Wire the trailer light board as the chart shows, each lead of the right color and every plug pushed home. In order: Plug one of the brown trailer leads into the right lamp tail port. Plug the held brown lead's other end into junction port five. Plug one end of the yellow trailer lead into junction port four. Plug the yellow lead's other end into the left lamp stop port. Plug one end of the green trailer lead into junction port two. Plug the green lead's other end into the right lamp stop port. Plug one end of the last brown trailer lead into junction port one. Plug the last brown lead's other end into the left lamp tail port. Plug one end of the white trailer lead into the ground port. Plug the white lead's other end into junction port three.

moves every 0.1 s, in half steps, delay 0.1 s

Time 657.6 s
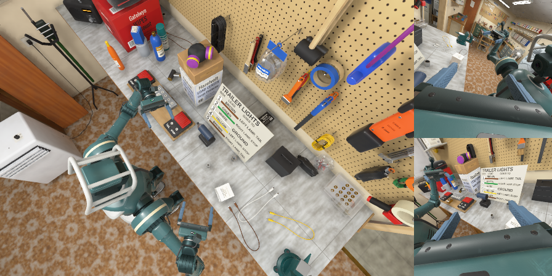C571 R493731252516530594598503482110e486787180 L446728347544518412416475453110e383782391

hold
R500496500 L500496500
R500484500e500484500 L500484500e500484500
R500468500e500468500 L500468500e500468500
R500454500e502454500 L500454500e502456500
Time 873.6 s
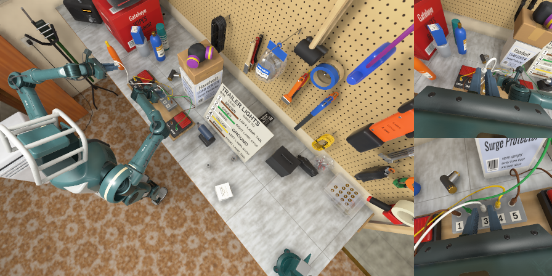C571 R429794426551574545567499426021e443737342 L379731431561557555567500426011e272716398

R493428434489460502500 L539602470495528503500
R516432430494458499500 L541608470495528503500e512530512
R536436429500462498500 L537606470498528502500e512532512
R548434427507464497500 L535604469500528500500e514536512
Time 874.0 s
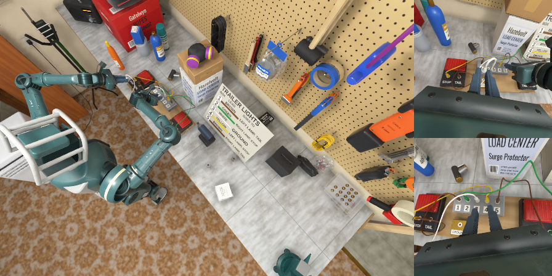C571 R429779412536577553585496448021e459727330 L387754426568560541551499414011e274723400

R557434426511470496500 L531600469503526496500e514536510
R559438425513474494500 L528594468503524494500e513542510
R557440422517476495500 L524588467501524494500e511544508
R554442420519478497500 L522586467501524494500e513542506
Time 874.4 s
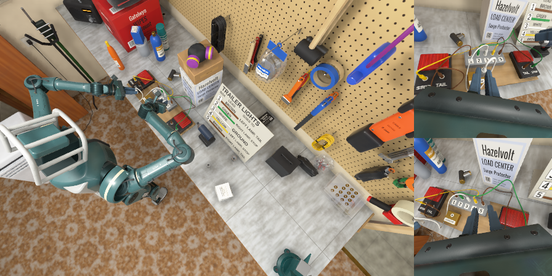C571 R441765395525570566595497468021e476721306 L394775419577558527534500406011e277731403

R545450426519482497500e530510369 L519574473503518494500e513540504
R532456438516486499500 L515554482503512494500
R520468453512488500500 L511538492501508496500
R514478466510492500500 L509528497
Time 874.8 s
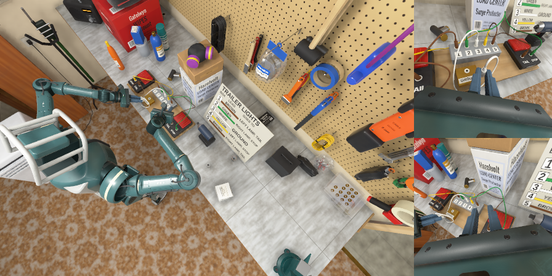C571 R450755380516561578598500480021e483723277 L398790414582554518522500402011e280740404

R507488481506496499500 L506514499
L502504500
hold
hold
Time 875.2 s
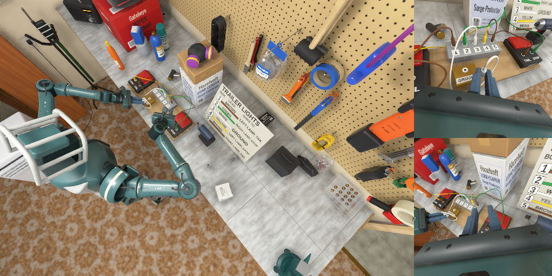C571 R451752377514558581599500483021e483725268 L399792414582554518521500402011e281743404

hold
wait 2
L498498502
hold
hold
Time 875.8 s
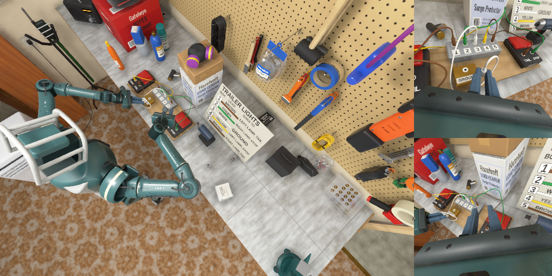C571 R451752377514558580599500483021e483725269 L399792414582554518521500402011e281743404

L502502512
L504504525
L508510540
L508516548
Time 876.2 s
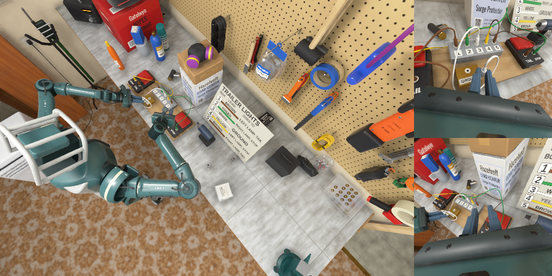C571 R451752377514558580599500483021e483725269 L399793417582554518521500402011e282742405

L511516542
L515516533
L511516520
L506514511
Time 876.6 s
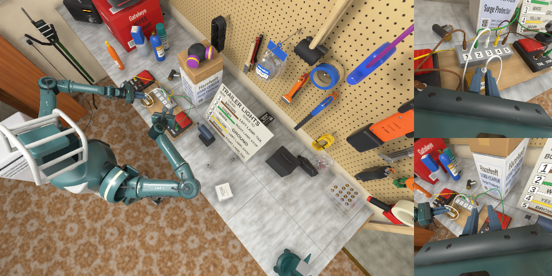C571 R451752377514558580599500483021e483725269 L402796425582554517521500402011e287740406

hold
hold
L500500500
hold
L500502500
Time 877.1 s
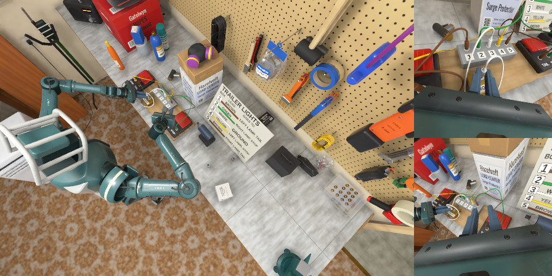C571 R451752377514558580599500483021e483725269 L403798427582554518521500402011e288740407

L502506500
L504508501
L504510499
L502510498
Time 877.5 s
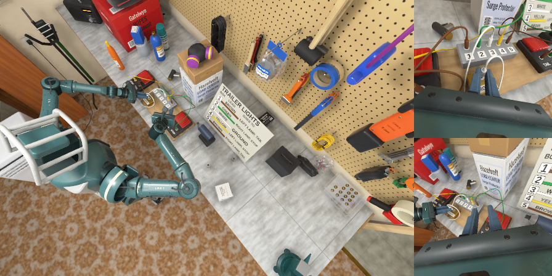C571 R451752377514558580599500483021e483725269 L403799427582554518521500402011e289741407

L502512500
L502512500
L500512500500500502500
L500514500
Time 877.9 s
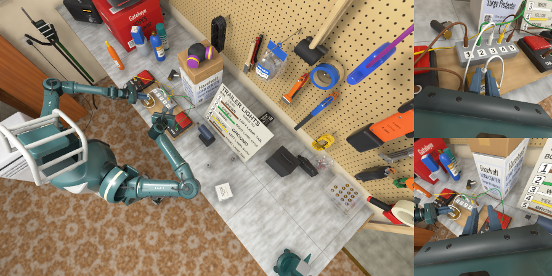C571 R451752377514558580599500483021e483725269 L404801427582554518521500402011e289743407

L500516500
L500520500
L500524500
L498526500
